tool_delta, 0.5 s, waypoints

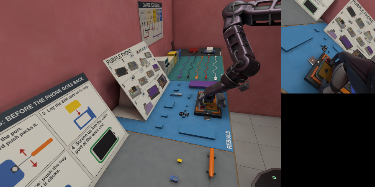R 254 375 544, 1 100 0, -91 1 41, 29, tips 14 11 91, 13 67 91, 5 37 57, -8 35 49, -18 35 44. Base. Camera 1201, -5 45 89, 99 12 0

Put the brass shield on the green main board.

R500500490500500500501t500500500i500500500m500500502r500500503l500500501
